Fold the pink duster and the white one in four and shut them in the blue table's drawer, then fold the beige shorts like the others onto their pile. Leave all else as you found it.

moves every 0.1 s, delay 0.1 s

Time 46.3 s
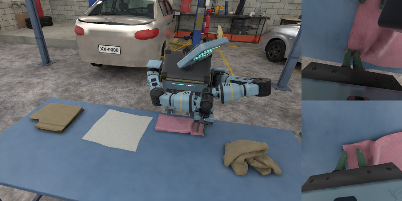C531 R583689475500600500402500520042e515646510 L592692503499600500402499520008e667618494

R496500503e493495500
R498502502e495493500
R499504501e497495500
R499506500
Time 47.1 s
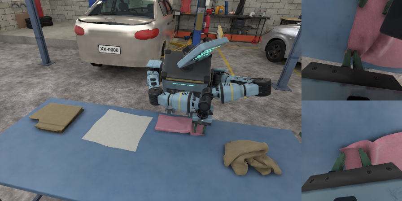C531 R582692476500600500402500520042e512645509 L592692503499600500402499520008e666618494

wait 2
R501503500500500501494
R501503500500500501490
R501503499 L501502500
R501503499
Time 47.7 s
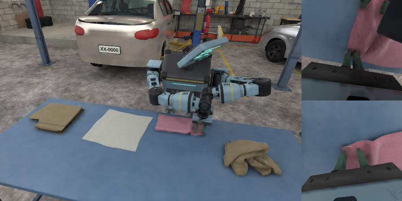C531 R582692476500600499402500520032e513645509 L592692503499600500402499520008e666618494

hold
hold
R500503500501500500494
hold
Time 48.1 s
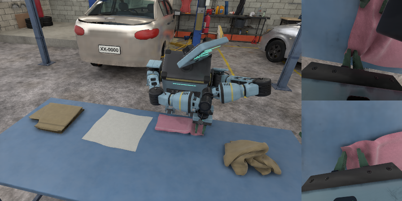C531 R583692476500600500402500520026e513645509 L592692503499600500402499520008e667618494

R500503500
R500503500500500500495
hold
R501503499
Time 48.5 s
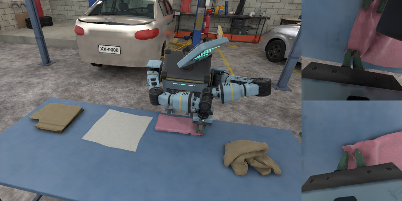C531 R583692476501600500402501520022e513645509 L592692503499600500402499520008e667618494

R501503499500500501495
hold
R501503500500500500494
hold
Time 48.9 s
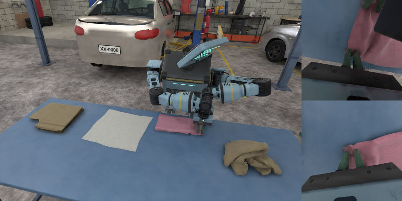C531 R583692476500600500402500520013e514645509 L592692503499600500402499520008e667618494

R501503499
R501503499500500500494
R501503499500500500494
hold
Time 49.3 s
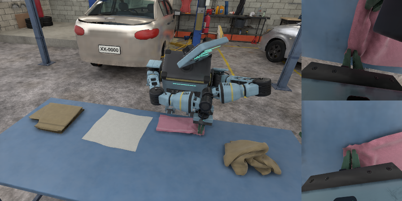C531 R583691476500600500402500520005e514645509 L592692503499600500402499520008e667618494

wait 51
R500502500 L500500500
R500499500 L499498501
R498495500 L498493501
R496490501500500500495 L496488501e497490502
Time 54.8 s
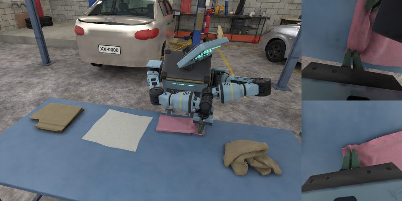C531 R583691476500600500402500520004e514645509 L592691503500600501402499520008e666617494

R494485501 L494483501499500499500
R493482501 L492480502
R491481501500500499500 L490480503
R490482502 L489481503
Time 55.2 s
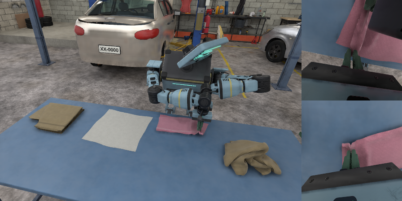C531 R580683477501600500402501520002e511641509 L588682504500600499402500520008e663612494

R489482502500500499500 L488481503500500499500e488495498
R488483502 L486481503e486499496
R487484503500500499500e485487502 L485482503501500499500
R485484503e483483503 L484483503500500499500
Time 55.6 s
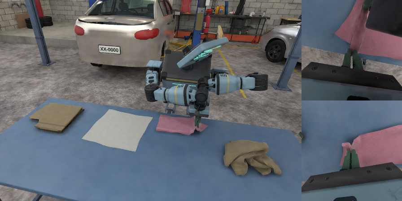C531 R575676477502600500402502520002e505637509 L583674505502600500402502520008e657610493

R484486504500500499500e483485503 L483484504
R484488504 L482486505500500499500
R483489503499500499500 L481488504500500498500
R482490503499500498500 L480490504e476499497
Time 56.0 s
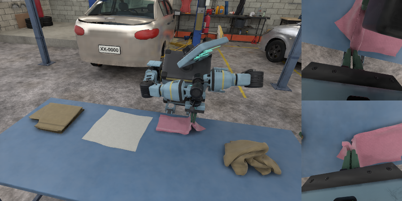C531 R568670479503600499402503520002e497633511 L575668506504600499402504520008e648605493

R481491504 L479491505500500499500e475506495
R481492504500500499500e480492506 L478492505500500499500e474503497
R480493504500500499500e478488508 L478493505500500499500
R480495505500500498500e477490509 L478494506499500499500
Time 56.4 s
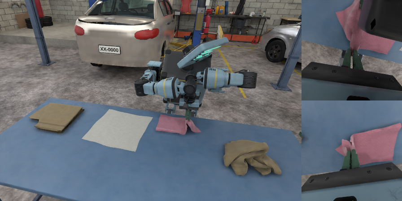C531 R559667480505600498402506520002e488630513 L565664508505600499402506520008e637606491

R480498505e479498508 L478498506499500499500
R480500504500500499500 L477500505500500499500
R480503504500500499500 L478504505500500498500
R480504504500500498500 L478505505
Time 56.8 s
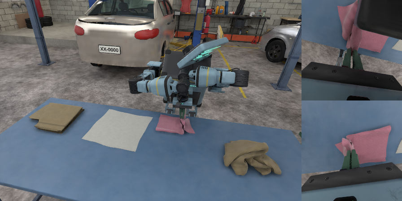C531 R550667481508600498402508520002e479630516 L556664510508600499402508520008e626605492

R479505505 L477506505500500499500
R480506505500501499500 L478507505500500499500
R481507504499500499500 L479508505
R482508504499500499500 L480509505499500499500
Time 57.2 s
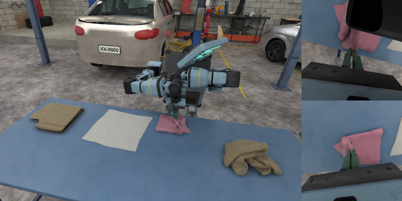C531 R543669483509600498403510520002e472632518 L547667511510600498402510520008e617606492

R482510504500500499500 L481512505
R482512504500500499500 L481514505500500499500e478506505
R484514503500500498500 L482515504500500499500e480506505
R485515503 L483516504e481507505
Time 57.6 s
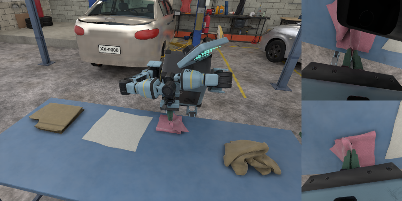C531 R534674484512599498403512520002e462637524 L537673513512599498403512520008e605609494

R487516503 L486518504
R489517502499500499500 L488519503500500499500
R491517502 L489519502
R491518502 L491520503
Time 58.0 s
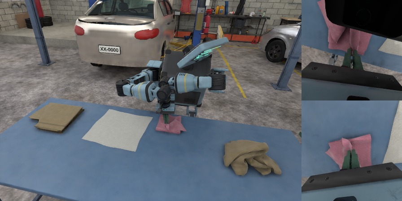C531 R529682485513599497403513520002e457641527 L532681514513599498403513520008e598613495

R494516501 L494518502
R496513501 L496515501e493513499
R497509500 L497510501e496515497
R498506500 L498506501e499511497
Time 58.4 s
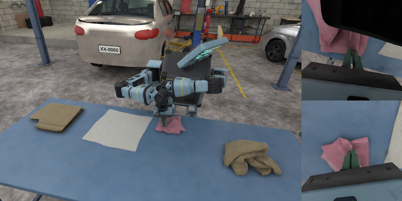C531 R527687485513599497403513520002e455644529 L530687514513599498403513520008e595619495

Le499505499
hold
hold
hold
R500501499500500501510 L500500500500500501510
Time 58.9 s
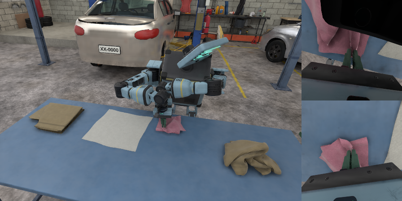C531 R527688486513599497403513520002e455645529 L529688514513599497403513520008e595620494

R500500499501500502523 L500500500501500502517
R501499500501500503500 L500500500501500503500
R501499500501500503513 L500500500501500503513
R500499500501500503500 L500500500501500503500
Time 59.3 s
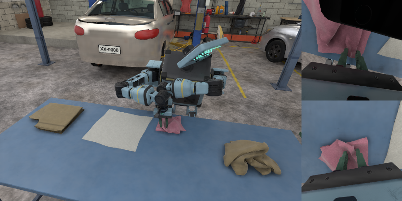C531 R527688485510600498402510520032e457644527 L529688514510600498403510520032e597620493

R499499500501500503512 L500500500501500503513
R500499500500500503500 L500500500501500503500
R500500500500500503513 L500500500501500503512
R500500501501500503500 L500499500500500503500
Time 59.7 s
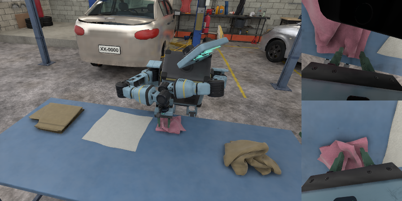C531 R527687485506600499402506520050e458643526 L529688514506600499402506520050e599621492

R500499500501500503512 L500499500500500503513
R500499500501500503500 L500500500501500503500
R500499500501500503500 L500500500501500503500
hold
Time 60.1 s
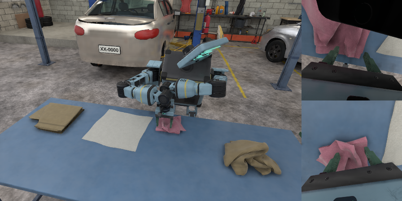C531 R527687485501600500402501520075e460642525 L529688514501600500402501520075e601621491

hold
hold
R499495500 L500500499
R497489500 L500500498
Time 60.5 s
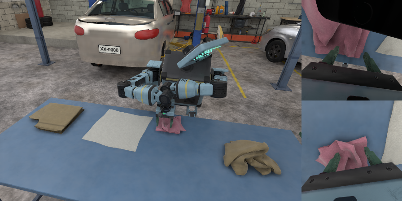C531 R527687485500600500402500520075e461641525 L529688514500600500402500520075e602621491

R493482500500498500500 L499501497
R489479500500495500500 L499501496
R485479500500491500500 L499501495
R481482500500487500500 L499501494
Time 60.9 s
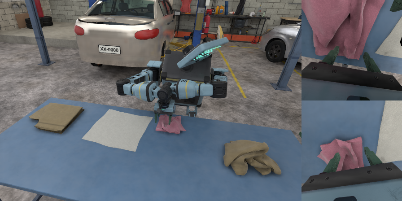C531 R523679485500600500401500515075e459638526 L529688513500600500402500520075e602621491

R477484499500484500500 L498502494
R474487499500483500500 L498503496
R471490499500483500500 L499503497
R469492499500484500500e485490517 L499504498
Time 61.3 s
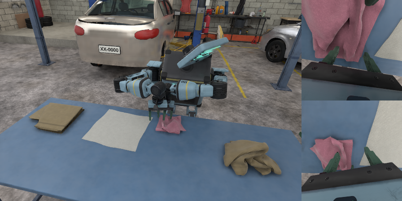C531 R513673484500600500400500491075e454636530 L529689511500600500402500520075e602622490

R470494498500486500500e486487517 L499505498
R474496499500488500500e489492514 L499504499
R481499499500492500500e492498510 L500503499
R488499499500495500500 L499502500
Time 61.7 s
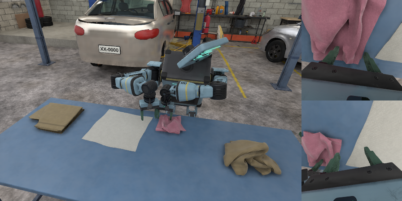C531 R501670483500600500404500471075e448632536 L528690510500600500402500520075e602624490

R493501499500496500500
R496499499500496500496 L499500501500500500494
R496499498500494500500 L497500501
R494498497500490500494 L495500501500500500494
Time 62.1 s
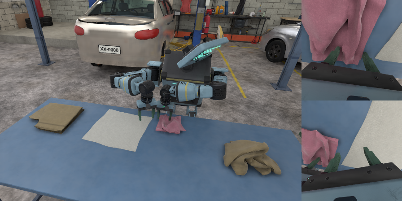C531 R498670482500600500407500463071e446632538 L528691510500600500402500520069e601624491

R490498496500487500500 L494500501
R488497495500484500495 L493500502500500500493
R488497494500483500500 L492500503
R488496494500483500494 L492500503500500500493
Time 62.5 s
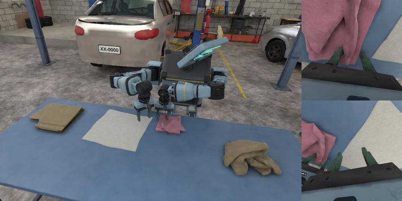C531 R493669480500600500418500443060e446632539 L524691511500600500402500520057e598624492

R488496494500483500500 L492500502
R487496494500482500495 L492500502500500500493
R487497494499482500500 L492500502
R488497494499483500495 L491500502500500500493
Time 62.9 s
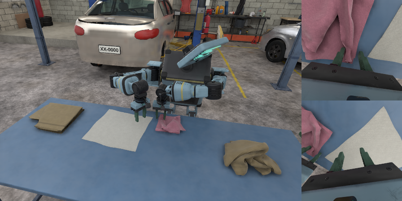C531 R489667477500600500433500426049e446632539 L521691511500600500402500520043e596625493

R488497495500483500500 L491500502
R489497495500484500500 L493500502e494507502
R493498497500490500500e500500500 L496500502e498513499
R498499499e500496501 Le500516497
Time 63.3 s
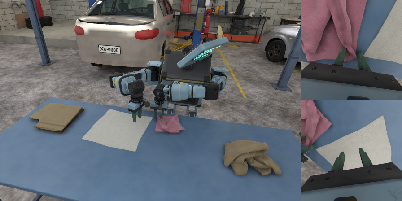C531 R484666475500600500453500411044e446633539 L518691512500600500402500520036e592628494

R500499500500500500497 L500499499500500500496e500518497
R498500499500498500500 L499500500e500516498
R495499497500493500500 L497501500e498512500
R494499497500492500500 L496501501500500500497
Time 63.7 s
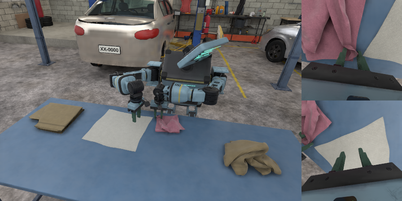C531 R483666474500600500458500409041e446631539 L517691512500600500402500520032e592635493

R496499498500494500500 L497500501
R498499499e499495501
hold
hold
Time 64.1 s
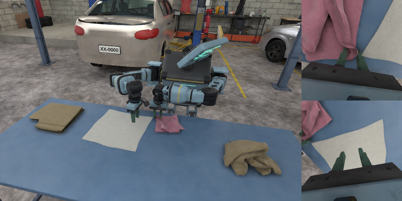C531 R482665474500600500463500407041e446631539 L517691512500600500402500520029e591635493

L499500500
hold
hold
L500500500500500500503
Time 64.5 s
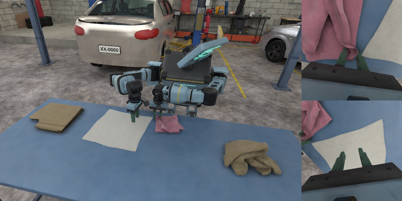C531 R482665474500600500463500407041e446630539 L516691512500600500402500520029e591635493

L500500500500500501500
L499500500500500502505
L497499500501500503500
L495499500501500504506
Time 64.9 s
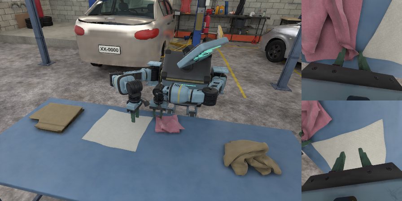C531 R482665474500600500463500407041e446630539 L516691512497600501402497520036e592635493

L494498500502500506500
L493497501502500507505
L493496501502500508500
L492495501502500508503
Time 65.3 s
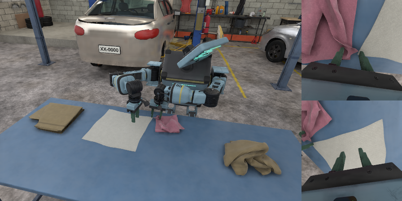C531 R482665474500600500463500407041e446630539 L513690512489599502403489520047e594636492

L492494500502500507500
L493492500502500507500
L496489499501500506500
L499486498501500503500
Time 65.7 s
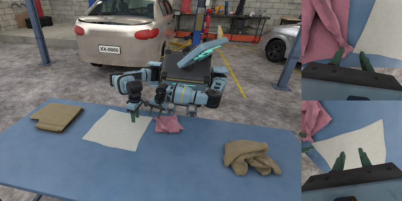C531 R482665474500600500463500407041e446630539 L510686512477597505405477520050e597637490

L502485497
L504486496
L504489497
L503493498
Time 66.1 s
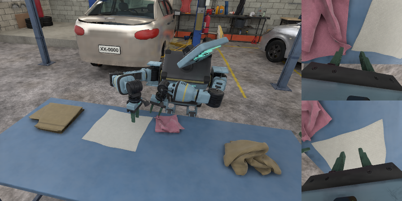C531 R482665474500600500463500407041e446630539 L511680511476597505405476519050e599635490

L501496499
hold
hold
hold
R500501500500501500500 L503499499500501500500
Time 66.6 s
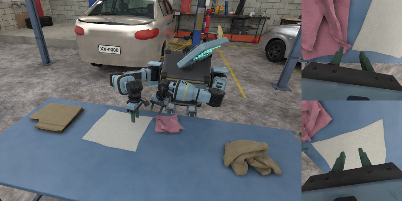C531 R482665474500600500463500407041e446630539 L512679511476597505405476519050e599634490

R500501501500503500497 L507498498499503500500
R501502501500506500500 L514496497498506498500
R502502501500509500500 L521493495498509497497e513491495
R504503501500513500500 L528490493498512496500
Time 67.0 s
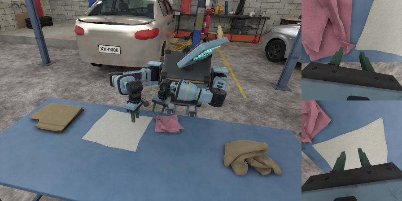C531 R482666474500600500457500410038e445630540 L516678510479598505406478526049e601634489

R506503502500515500500 L534489491497514495500
R509504503500516500500 L536489490497515494500
R512505503500517500500 L537489490497516494496
R514505503500517500500 L537490490497516494500
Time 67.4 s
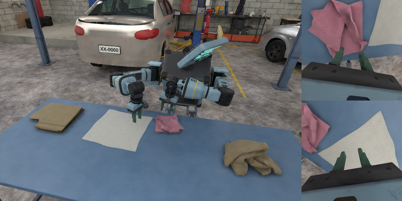C531 R485668475500600500438500422038e445631540 L531673507487599505412486546043e611630486

R516505503500517500497 L538491490497516494500
R517505503500517500497 L538492490497516494500e526492495
R518505503500517500500 L538492490497516495497
R520505504500517500500 L538493490497516496500
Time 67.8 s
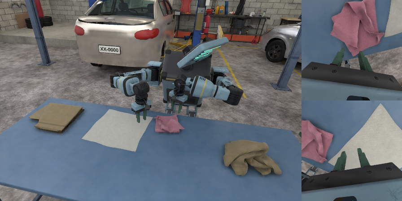C531 R492670477500600500420500440035e446632538 L547669503496600502425496566040e622628484

R521506504501517500500 L538495489499516497500
R522506504501516500500 L536496488500516498500
R523506504500516500500 L536496487500517499500e536502499
R526506504500517500500 L536495487500517500500
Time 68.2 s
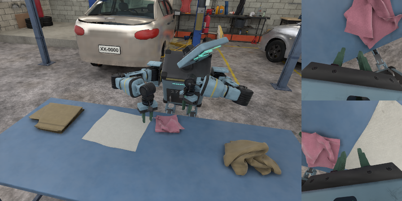C531 R501672479500600500407500462035e449632535 L564667499500600501444499583040e636628484

R531505504500517500497 L536495486500517500497e541491506
R538505504500517500500 L535496484500517500497e540491508
R544505505500517500500e521494481 L535496483500517500500
R548505505500517500500 L535497482500517499500
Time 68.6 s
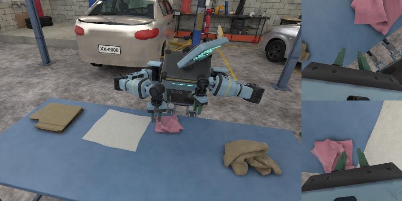C531 R518675482500600500400500490032e457631528 L582665493500600500470499595037e657627488

R551505505500517500500 L535497481500517500500e534498512
R553508504500517500500 L535498481500517500500e536498514
R552508503500517500497 L535497480500517500500
R548509502500516500500 L534498480500517500500
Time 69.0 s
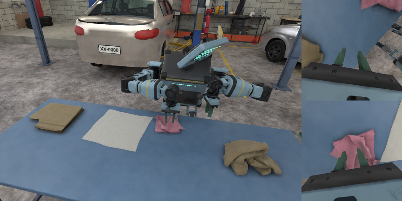C531 R540678485500600500401500516032e471631519 L597663485500600500495500600037e672627494

R543512502500514500500 L533499480500516500500
R535515500500510500500 L528499483500514500500
R525517500500505500500 L522499486500511499500
R516514500500502499500 L515500491500507499500
